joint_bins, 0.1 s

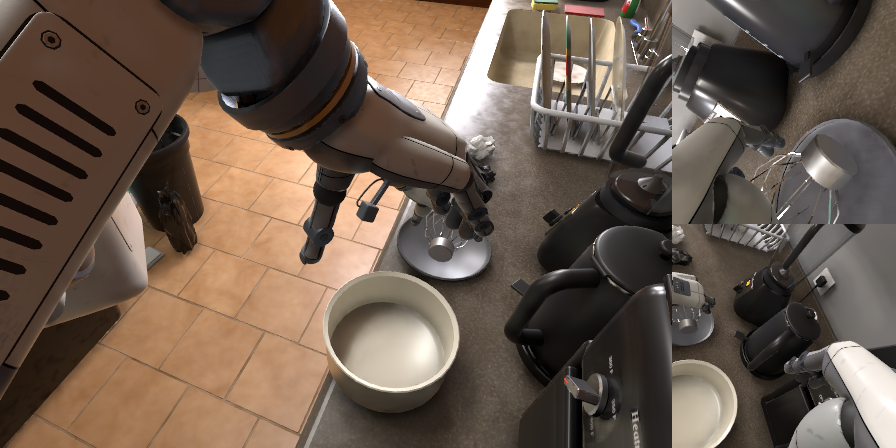R joints 21 107 23 120 -73 86 -145, 334 -290 364, 0 0 -100, 100 0 0, 96, tips 15 -12 123, 21 106 124, 4 106 125, -13 107 122, -28 104 102. L joints 80 6 -101 64 44 -37 32, 598 -77 55, 35 11 -93, -66 73 -16, 96, tips 15 12 123, 23 -106 124, 6 -106 125, -10 -40 66, -22 -39 59. Torso joints 653. Camera 221 -479 588, 26 65 -71, 92 -38 -2

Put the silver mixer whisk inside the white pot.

128 128 128 128 128 128 128 255 128 128 128 128 128 128 128 128 128 128 128 128 128 128 128 127 128 128 127 127 129 128 255 128 128 128 128 128 128 128 128 128 128 128 128 128 128 128 128
